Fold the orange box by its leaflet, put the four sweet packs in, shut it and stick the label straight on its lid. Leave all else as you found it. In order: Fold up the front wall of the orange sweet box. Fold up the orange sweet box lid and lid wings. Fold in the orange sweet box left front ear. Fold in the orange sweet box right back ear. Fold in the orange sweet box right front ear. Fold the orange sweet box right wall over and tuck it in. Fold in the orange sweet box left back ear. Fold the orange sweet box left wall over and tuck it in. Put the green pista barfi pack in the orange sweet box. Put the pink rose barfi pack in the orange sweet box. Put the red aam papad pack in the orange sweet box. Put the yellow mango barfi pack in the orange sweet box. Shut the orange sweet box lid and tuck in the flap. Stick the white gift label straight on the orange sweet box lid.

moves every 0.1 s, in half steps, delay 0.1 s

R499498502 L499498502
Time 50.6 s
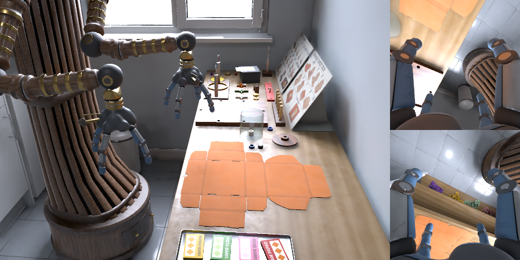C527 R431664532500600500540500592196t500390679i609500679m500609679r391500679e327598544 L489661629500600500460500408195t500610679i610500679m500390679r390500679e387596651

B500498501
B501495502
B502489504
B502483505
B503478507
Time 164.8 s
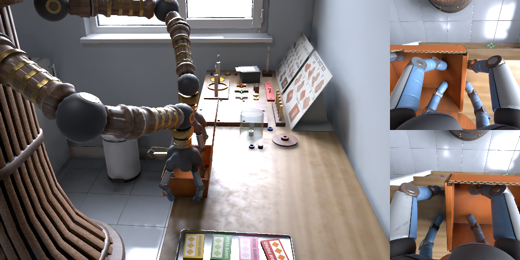C527 R486693516500600498576501565097t500441679i558500679m500558679r441500679e435584435 L490687567499600497437502578065t500544678i540500676m500460676r458501677e467562656

L500510500516500499500t500490497i491501497m500508498r512499497
L500508500514500498500t500491498i492501498m499507499r512499497
L498506499514500498500t500491498i492501499m499507499r511499497
L498506499514500498500t500490497i492501498m499507498r512498496
Ri504498501 L498504499511500498500t500490497i491501497m500508498r513499496e509494464
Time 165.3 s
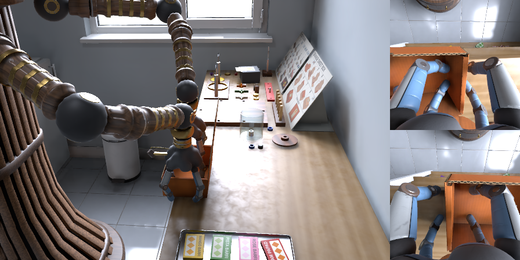C527 R486693516500600498576502565097t500441679i558500679m500558679r441500679e435584435 L490689568500599513437490577045t500535676i529500674m500470674r467502675e471561644

L500502497t500489497i491502497m500507498r513498496
Rm499508502 Lt500489497i491502497m500507498r514498496
Lt500488495i490502496m499508497r515498494
Lt500488495i488503495m498508497r516498493
Ri504498502m499508503 L501502496501500498500t500487494i487503494m497509496r516498492
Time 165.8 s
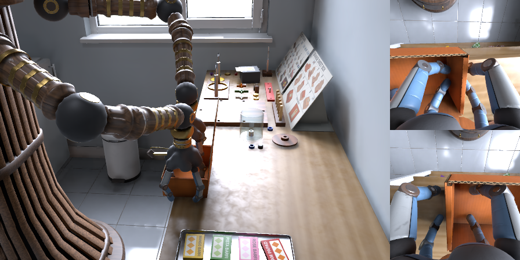C527 R486693516500600498576501565097t500441679i558500679m500558679r441500679e435584435 L490689569501599515437489577039t500533676i527500674m501474674r470503675e471560641

Lt500486494i486504494m497510496r517497492
L502504497t500485493i486504493m497510495r518497491
L502504497503500500500i485505492m497511495r519496490
L502506497504500498500t500484492i484505492r520496490
Rm498509502 Lt500483491i483505491m497512494r520496489
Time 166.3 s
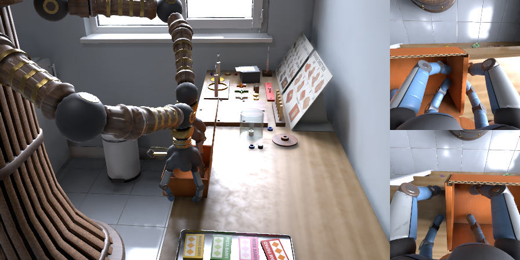C527 R486693516500600498576501565097t500441679i559500679m500558679r441500679e435584435 L490689569501599516438488577037t500533676i526500674m501475673r471504675e471560640

Lt500482491i483505491r521496488
Ri505497501 L502506497504500498500
Lm497507497
Rm498509501 L502504494
L500504493501500498500i489503494r516496491
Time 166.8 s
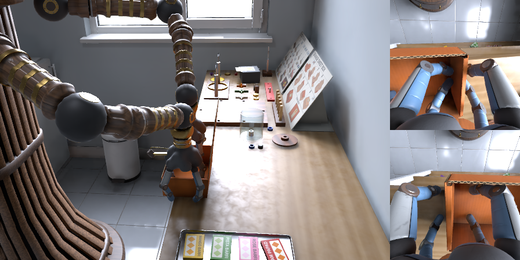C527 R486693516500600498576501565097t500441679i558500679m500558679r441500679e435584435 L490690569501598518437486577027t500528674i521502671m500481671r476504673e472560639

L500504493m498502499
L502504494496500499500
Rm499509502 L501504498482500501500
L502504501468500503500i491504495r515496492
Ri506498502 L500504503462500504500
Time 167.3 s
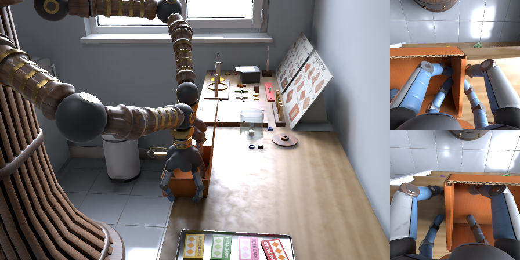C527 R486693516500600498576501565098t500441679i558499679m499559679r441500679e435584435 L491690570499600506437495578024t500525673i520502671m500482670r478504671e469562649

Rm500509502 L500504503462500504500e466528587
Ri506499502 L500502500463500503500t500490494i490505494r511496494
L500502500462500501500m499503499r510495495
Ri507499502m501508502 L500502500460500503500
L501502498468500503500t500493496m499504498e458542556
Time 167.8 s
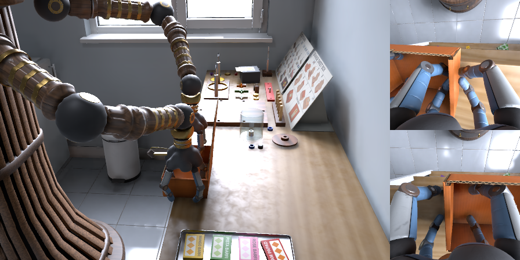C527 R486693516500600498576501565100t500441679i558498679m498561679r441500679e435584435 L491690570496596472437519575021t500521670i519501671m500481671r481505670e458571673

Ri507500502m502506502 L502500497t500494497m499505497r508493496
Ri507501502m502504502 L500500493501500498500t500496499i489499493m500510493r509495495
Rm503503502 L500500490517500498500t500497499
Ri507502502m503502502 L498500489528500496500r509495496
L498500489534500495500i492501496m498507497
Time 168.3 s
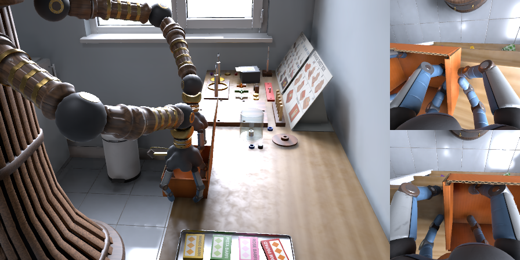C527 R486693516500600498576501565102t500441679i559498679m499563679r441500679e435583435 L491691570497598478437515576017t500521671i516499669m501484669r482505669e460568669

Ri507503501m503501501 L498500489535500496500t500494498i491502496m498508497r512495495e546468412
Rm503500501 L497500490535500496500t500491497i491502497m498508497r513495494e541474408
Ri507504501m503499501 L497500490528500496500t500490496i492503497r514495493e530482423
L498500493514500498500
Rm502498501 Lt500490495m497507497r513496492
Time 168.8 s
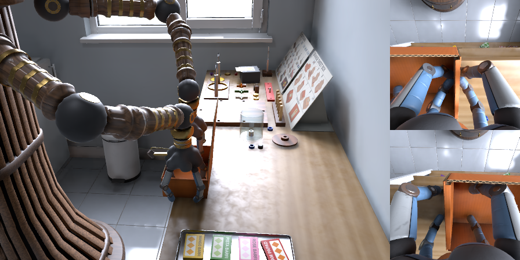C527 R487693516501600498576501565101t500441679i560498679m500562679r441500679e435583435 L491691570500600504438497578015t500521672i514499669m501486669r484505671e468562652

Ri505504502m503497501 Lt500488494i491504496m497508496r515496491
Ri504504502
Rm503497501 Lt500491495i493504497m498506497r512497493
Rm504496500 Lt500497499i498501499m499502499r504499498
Ri502503501 Lt500501500i501500500m500499500r499500500
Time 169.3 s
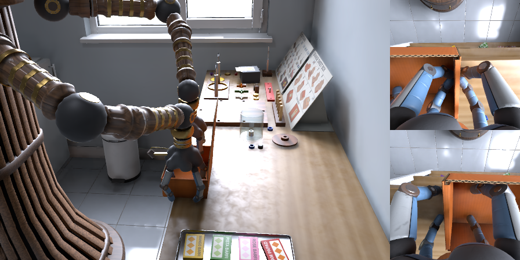C527 R487693516500600498576501564101t500441679i562501679m499562679r441500679e435583435 L491691570500600504438497578014t500520673i513499670m501486670r484505671e469562650

Rm504495500 Lt500502500i502500500r499500500
Ri501502501 Li502500500m500498500r498499500
Lt500502500i503500500m500497500r498499500
Ri501501501m501497501 Lt500507501i510500502m499490502r491498502
Ri500501501m501497501 Lt500519503i521501505m499479506r477496505
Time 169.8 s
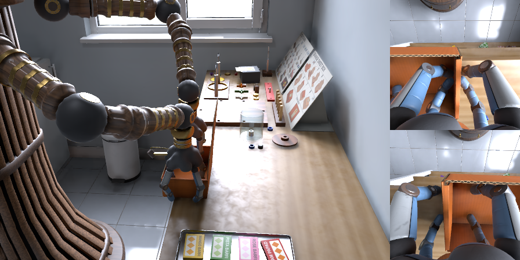C527 R486693516500600498576501565098t500441679i561502679m502558679r441500679e435584435 L491691570500600504438497578021t500524673i517499670m501483670r481506671e469562650

Lt500524504i522501506m499478507r471495506
Ri500500502m500498501 Lt500515504i518501506m499482506r481496505
Ri499500502 Lt500504503i511500504m500489504r493498503
Lt500499501i506500502m500494502
Ri499499501m500498500 L500494500
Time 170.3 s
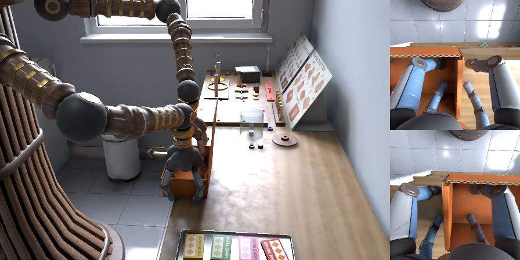C527 R486693516500600498576501565097t500441679i560501679m501558679r441500679e435584435 L491691569500600504438497578068t500546679i543500678m500458678r455500679e469562650

L500470500m500498500
Rm499499500 L502442501497500500500i501500500
Ri499499501m499499501 L502420504494500501500e495450526
L502416511
Rm499500501 L504444528497500500500
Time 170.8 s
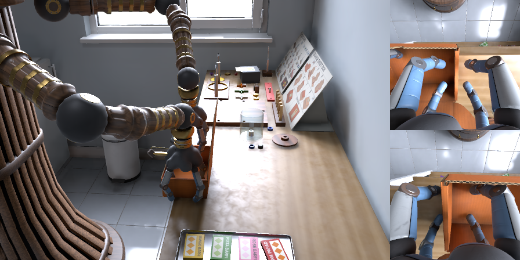C527 R486693516499600498576501565097t500441679i559501679m500558679r441500679e435584435 L491675570500600501438499578070t500545679i545500679m500455679r455500679e468551656

Ri499498501 L509478542
L507496530
hold
hold
Rm500501501
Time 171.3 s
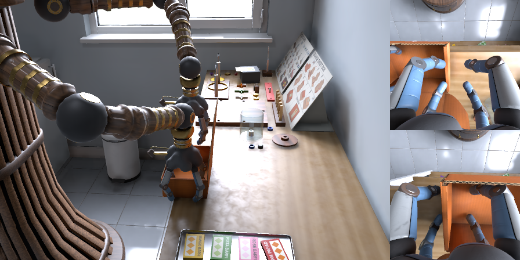C527 R486693517499600498576502565097t500441679i559501679m500558679r441500679e435584435 L493672576500600500438500578070t500545679i545500679m500455679r455500679e465549662

Ri499498500 L498502499
Ri499497500m499501501 L503508500
L506514499
Rm499502501 L503514500
Ri498497501 L498512499e503508492
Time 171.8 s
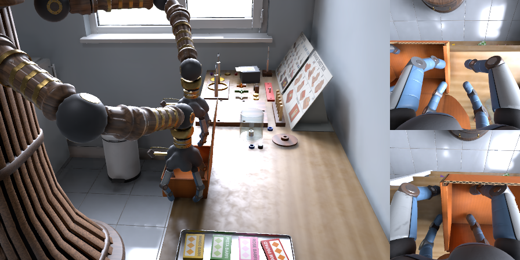C527 R486693517500600498576501565097t500441679i559501678m500557678r441500679e435584435 L494674576500600500437499578070t500545679i545500679m500455679r455500679e466551661

L497512500e503504492
L497518500m500499501
Rm499502502 L497522500
Ri498496501m499502502 L498524503m501498502
Li502498502m501497503
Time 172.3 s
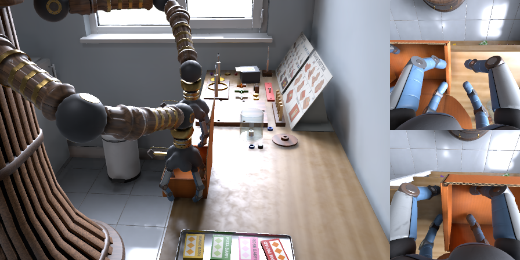C527 R486693516500600498576501564097t500441679i559501679m500558679r441500679e435584435 L494676575500600499438501578068t500545679i543502677m499457677r455500679e466552661

Ri498495501m499503501 Li503497503m502496503
L496516505
L496510505m502495504
L498504503i504497503m502495503
Rm499504502 L496498502m502495503
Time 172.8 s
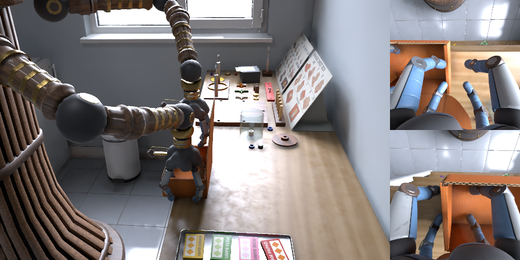C527 R486693517500600499576501564097t500441679i559501679m500558678r441500679e435584435 L494675576500600499438501578069t500545679i544501679m500457678r455500679e465552662

Ri498495501 L496488502i501499501m501494503
L496480505502500501500t500503500i501501499m501492502r497500500
Rm499505502 L498480526490500503500m499498499
L501484553478500503500t500502500m499501498e455502591
L501486573468500503500t500504500i504501499m499499498r495500500e433512614
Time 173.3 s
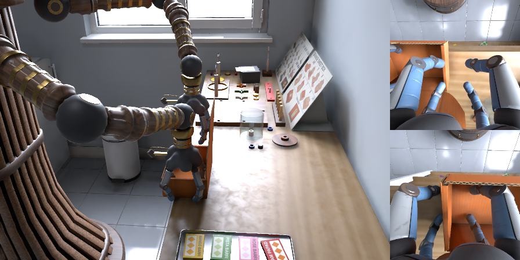C527 R486693517500600499576501565097t500441679i559500679m500557679r441500679e435584435 L493671582498600492437505578077t500548679i547500679m501451680r453500679e460550672

Rm498506501 L503486577465500504500t500502500i503500499m499499499r497500500
Ri498495500 L508486573465500504500t500506500i506500500m500495500r494500500
L521486563465500504500t500503500i503500500m500498500r497500500
Rm499506502 L550476540468500503500t500504500i504500500m500496500r496500500
Ri500496501 L574470515470500503500e482554511
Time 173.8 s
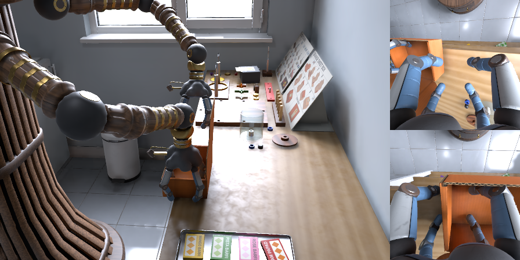C527 R486693517500600498576502564097t500441679i558499679m500558678r441500679e435583436 L497667598495593463437526573086t500553679i553500679m500448679r447500679e442558696

L588470498475500504500
L592470491478500503500
Ri500497501 L594478488482500501500e531544455
Rm498507502 L592490484487500500500e544534441
L580504470488498499500e546538435
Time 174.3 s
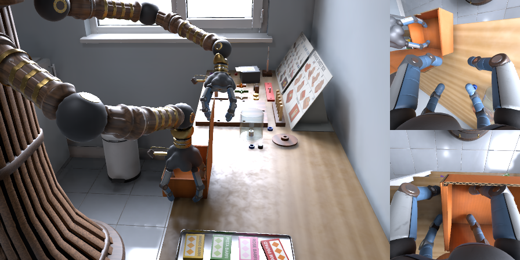C527 R486693517500600498576501565097t500441679i558499679m500558679r441500679e435584435 L525659596492582443436540566090t500555679i555500679m500445679r445500679e445573689

Ri500497501 L561518455486498499500e538544436
L533526449484498501500e521550448
L505526454486498499500
Ri501497501m498508502 L484522471488500499500
L477512491
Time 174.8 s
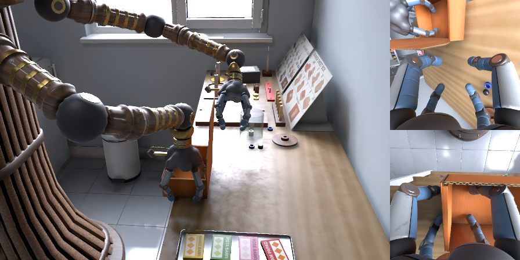C527 R486693517500600498576501565097t500441679i558499679m500558679r441500679e435584435 L533665585491573433436547560090t500555679i555500679m500445679r445500679e450583679

Ri501498501 L474508498496498499500
L473508500
L465506504497500500500
Rm498508502 L456500502e479502525
L452500497e478496526
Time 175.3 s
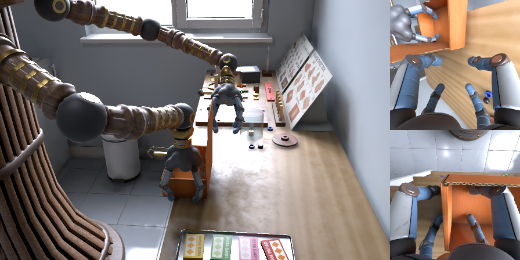C527 R486693516500600498576501565097t500441679i558500679m500558679r441500679e435584435 L525667586492571430435550558090t500555679i555500679m500445679r445500679e444588684

L453498490
Ri502498501 L455498479
Rm498509503 L459500472
L467500463
L475498459e512494491
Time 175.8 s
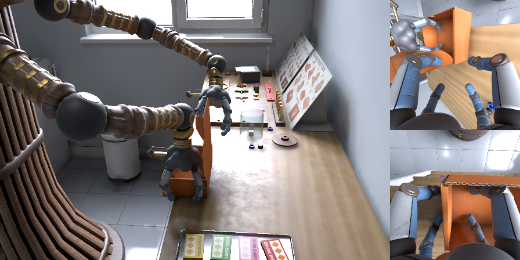C527 R486693516500600498576501565097t500441679i558500679m500558679r441500679e435584435 L513667580492571430435550558090t500555679i554500678m500445679r445500679e439588690

L482498454i502501501e516496485
L489500454e518502479
L494500468i504500501
L498498493i505499501
Rm497510502 L504498525i505498501
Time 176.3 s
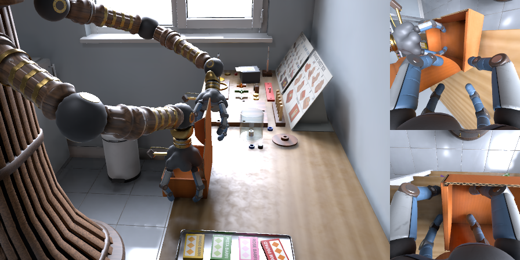C527 R486693516500600498576501565097t500441679i559500679m501558679r441500679e435584435 L510667572491571430435549558090t500555679i554502679m500445679r445500679e441587688

Ri502498501 L511500548
L525500553
L534500545i501498500e506498495
L524500525e512496491
Li498500500
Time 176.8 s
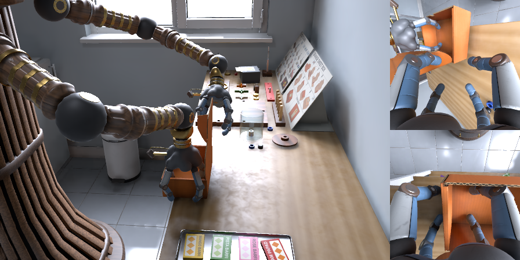C527 R486693516500600498576501565097t500441679i559500679m501558679r441500679e435584435 L516667584491571430435550558090t500555679i557499679m500445679r445500679e440587689

Rm496510502
hold
R496512495 L496498505
R498490493493502502500m496510502 L491498536504500498500
R498460493m496510502 L478498563508500499500t500501500i501500500m500499500r499500500
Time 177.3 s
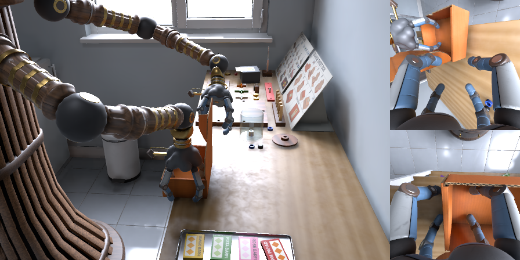C527 R486692516499600497577502564103t500441679i560499679m498564680r441499679e435583435 L516667587492572431436549559090t500555679i555500679m500445679r445500679e438587692

R499426494494502501500i501500500m499502500e511456496 L443498547516500499500e473462543
R498408489498504499500t500501500i498502499m502496498r501500500e505448484 L409500512522500497500t500502500i502500500m500498500r498500500e483440540
R493418465510504500500m503494498e473462450 L396500490525500496500r498500500e495428531
R488440439520502500500t500502500i497501499m502494498r502500500e438482419 L394500481527500497500t500502500i502500500m500497500r497500500e508426516
R485468416528502499500i498500500m501495500e407502404 L399500475528502499500t500502500r498500500e524424498
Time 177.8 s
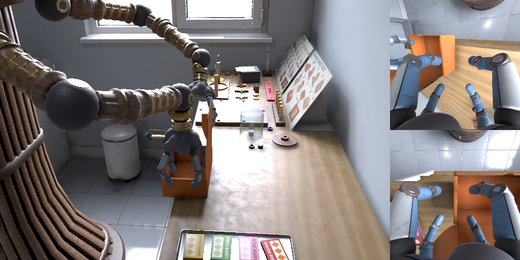C527 R486673511500600500578500562101t500442679i559500679m499563679r442500679e433574428 L496668593494583444436540566094t500557679i557500679m500443679r443500679e432574702

R484490408535500496500t500502500i497500500m501495500r502500500e386520403 L406500465528502499500t500502500i502500500m500498500r498500500e542426477
R483498405535500496500m500495500 L429502442528500499500m500498500e570440442
R487498410535500496500t500504499i495500499m500496499r505500499 L452502417530500500500t500501500i502500500m500498500r498500500e596454407
R504498424535500496500t500501500i499500500m500498500r502500500 L473502403530502497500t500501500r499500500e606472377
R523498439535500496500t500503499i495500499m500495499r505500499 L485502396528502499500t500501500m501497499r499500500e600486362
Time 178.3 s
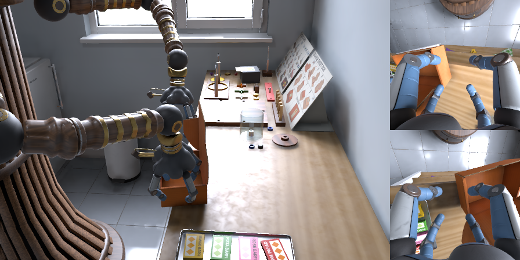C527 R482671488503595532578477559090t500446678i554500678m500556678r446499678e403578404 L477669578496595469437522575099t500559679i559500679m500441679r441500679e447555691

R545492459535500496500t500499501i501500501m500499501r499500501 L495500396527500497500t500501500r499500500e590488352
R562492476535500496500 L501504398527500497500i501500500e577496346
R570490482534500495500 L527506413525500496500e558506354
R576490484532502497500i501500500m500501500 L554514431522500497500m500500501e542508369
R584492490525502496500 L561538455516500499500m500501501e525528399
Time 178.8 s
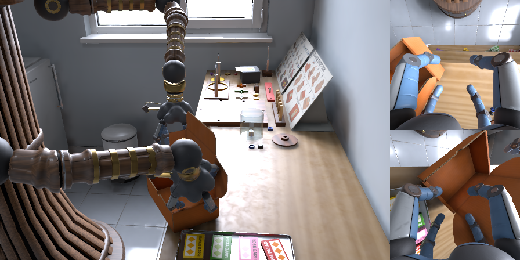C527 R500668478506576564577455546089t500445679i555500679m500554679r445500679e396594407 L482671550499600496438502578103t500560679i560500679m500438678r440500679e471553645

R590494497518500496500 L553560475508500499500e512546430
R587494517510500497500 L533572492505500496500e505552449
R573500536 L510584503504500498500e499558467
R549502549t500499500 L498598506m506498501e500562460
R486508489500500500500m501509502 L503500500502500501500m514496502e501500496
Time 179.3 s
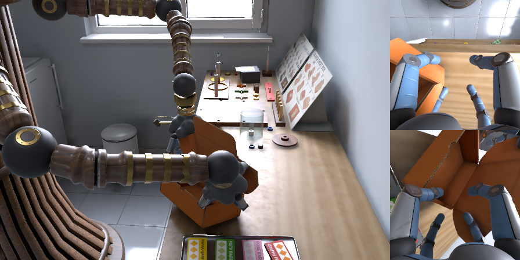C527 R519665482507570571576450542076t500450678i555500679m498545677r445500679e412595418 L490679545503600494437507577097t500560679i560500679m482444676r440500679e472559639

Rt500494501m504514502 Lm520494503
Rm502506501 Lm513497501
Rt500499500m500501500 Lm507499500
Rt500501500
Rm500498500 Lm499501500
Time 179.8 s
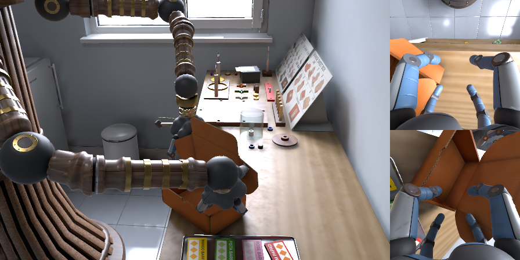C527 R517667479507570571576450542093t500444679i555500679m500556679r445499679e409596416 L491679544502600495437505577102t500560679i560500679m503439679r440500679e472559638

Lm497501500
R498496499 L501500508
R498482483 L503496527
R494466468498498499500t500501500i499500500m500498500r502501500 L503490550
R483456465492492494500t500505499i494500499m500493499r506501499 L502482571497500500500e487484558
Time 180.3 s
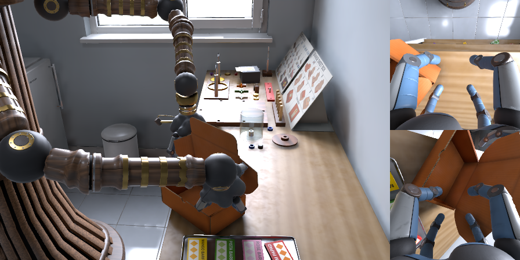C527 R516663475507570571576450542090t500445679i555500679m500554679r446500679e408594414 L492678550502600496437504578101t500560679i560500679m500439679r440500679e471557643

R475458474484484491500t500503500i497500500m500497500r503500500 L498480586e481478573
R470472487480480487500t500504499i494500499m500494499r506500499 L492478594494502501500e472478589
R470484503478478486500t500510497i487500496m500486496r514500496 L490476597493502502500e463484597
R470492510478478486500t500501500i499500500m500499500r501500500 L488476596492500504500e458484593
R472496511478478486500t500505499i493500498m500492498r507500498 L488476596492500504500e455480591
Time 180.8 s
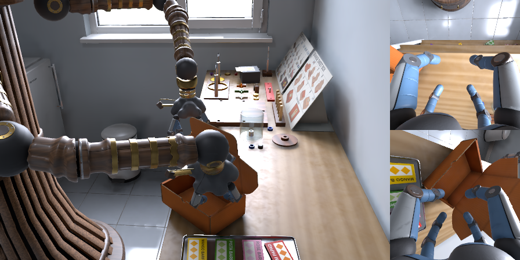C527 R509657472504580560562451561069t500455677i544500676m500543677r457500677e405586409 L490672573501600491438508578101t500560679i560500679m500439679r440500679e465552664

R470498513478476486500t500498502i502500502m500502502r498500502e503472490 L486476596492500504500e447482588
R469500515477478488500t500502501i499500501m500498501r501500501e508480496 L485476594492502504500e444484585
R472500514478478486500t500502501i499500502r500500502e505470494 L486476592493502502500e444484578
R472506514478478486500t500504501i497500501m500496501r503500501e505472494 L488480586493500502500e444488568
R473506513480480487500t500504500i496500500r504500500e504478495 L491482573493500502500e449490555
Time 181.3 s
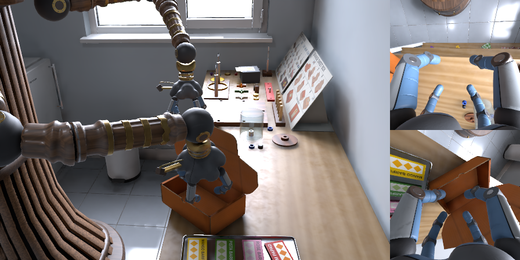C527 R502658474505591542540460582067t500456679i544500679m500542679r457500679e403579404 L487666598498599484438512578101t500560679i560500679m500439679r440500679e449545689

R472512514481480488500t500505500i495500500m500495500r505500500e504484498 L491486556
R473514513480480487500t500505500i495500500r505500500 L494492528499500502500
R475516514480482487500t500505500i496500500m500495500r505500500 L497498508
R475520514481482488500t500505500i495500500r504500500
R475520514481482488500t500506498i492500497m500491497r508500497
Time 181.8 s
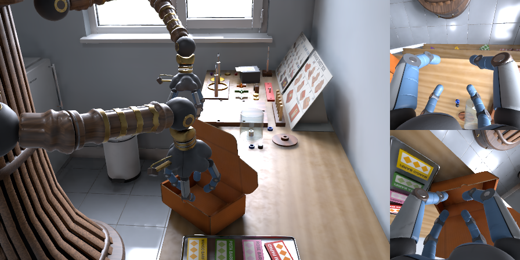C527 R494662478511597523517475595051t500464679i536500679m500535679r464500679e403573403 L486663608497598481438513577101t500560679i560500679m500439679r440500679e440543699

R474522515481482488500t500513494i481500492m500481491r519500492
R476518515484484491500t500502501i497500501m500498501r502500501
R487510508492490494500t500502499i496500499m500496499r504500499
Rt500509496i488500494m500487494r513500494
Rt500498501i505500502m500505502r495500502
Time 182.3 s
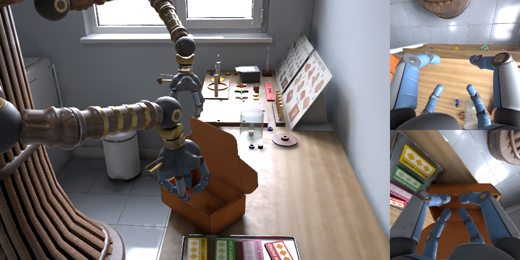C527 R490667480516598514504485599033t500472676i526500676m500525676r474500676e404572403 L486663608497598481438513577101t500560679i560500679m500439679r440500679e440543699

Rt500494504
R498504499i511500506
R499526494500498500500e507512508
R502550491r499500501e507522510
R500566493500498500500
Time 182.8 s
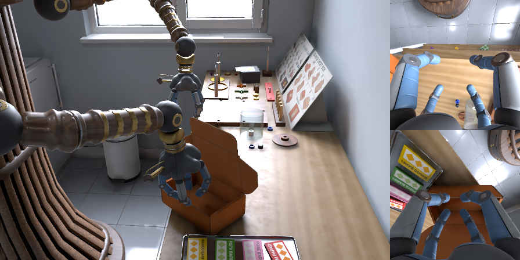C527 R491671479515598514504485599043t500469679i531500679m500531678r469500678e403573403 L486663608497598481438513577101t500560679i560500679m500439679r440500679e440543699

R501566496
R498556499
R497540500498500499500
R497520500
hold
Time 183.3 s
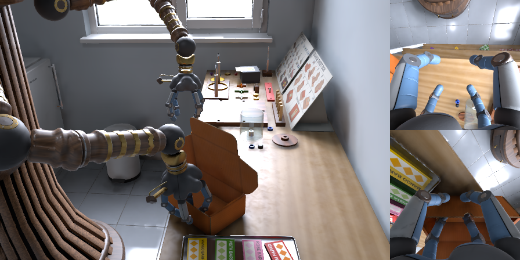C527 R491686478515598514503485599043t500468679i531500679m500531678r469500679e404582406 L486663608497598481438513577101t500560679i560500679m500439679r440500679e440543699

hold
Rt500504500i496500500m500497501r504500500
Rt500506500i495500500m500496501r505500500
Rt500506500i494500500m500495500r506500500
Rt500506500i494500500m500494500r506500500
Rt500506500i494500500m500494500r506500500
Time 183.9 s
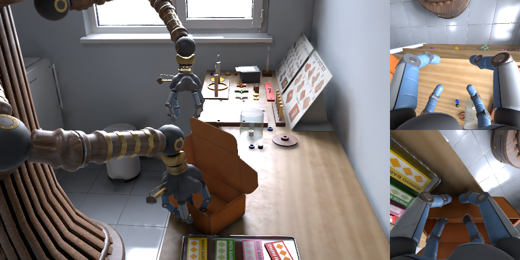C527 R491686478515598514503486599033t500475679i526500679m500527679r474500679e404582406 L486663608497598481438513577101t500560679i560500679m500439679r440500679e440543699

Rt500506500i494500500m500494500r506500500
Rt500506499i494500499m500493499r506500499
Rt500506499i494500499m500493499r506500499
Rt500505500i494500500m500494500r506500500
Rt500504500i495500500m500494500r505500500
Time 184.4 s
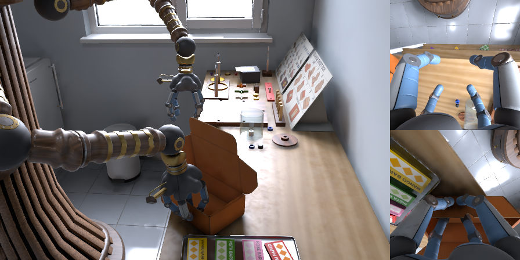C527 R491686478515598514503486599013t500485679i517500679m500517679r483500679e404582406 L486663608497598481438513577101t500560679i560500679m500439679r440500679e440543699

Rt500505500i495500500m500500499r506500499
Rt500501500i494500500r501500499
Ri499500500m500498499r502500499
Rt500506496i492500494m500488495r510499494
Rt500511494i485501490m500481491r518499490
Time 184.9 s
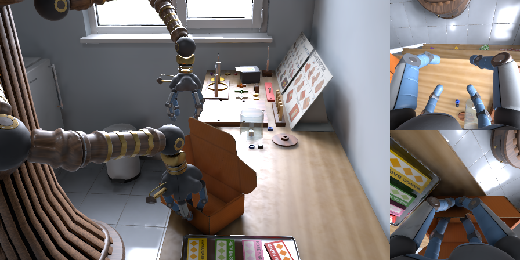C527 R491686478515598514503486599008t500487679i513500679m499515679r486501679e404582406 L486663608497598481438513577101t500560679i560500679m500439679r440500679e440543699

Rt500514492i480501487m501478488r522499487
Rm502481489
Rt500513492
R498498503r519498488
R495498514500506500500
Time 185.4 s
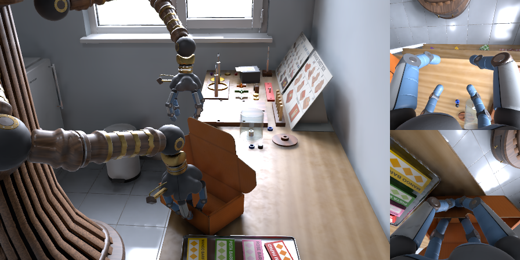C527 R491686478515598514503486599004t500489678i511500678m499512678r488501678e404582406 L486663608497598481438513577101t500560679i560500679m500439679r440500679e440543699

R492498524500512500500
R489498539501518498500e513512512
R486498549501522498500
R483498552500524500500
R485498554500524500500
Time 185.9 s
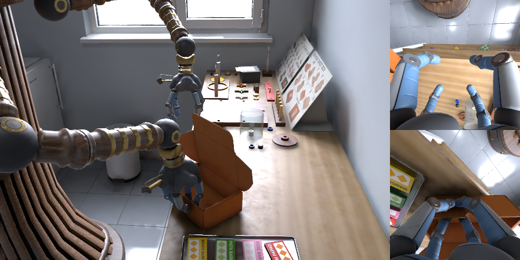C527 R489686488517598511518486597004t500489678i511499678m499512678r488501678e406585409 L486663608497598481438513577101t500560679i560500679m500439679r440500679e440543699

R487498555500524500500
R487498555500524500500m503482489r519497488
R489498554501524498500
R489500554501524498500
R488498556500524500500e527526537
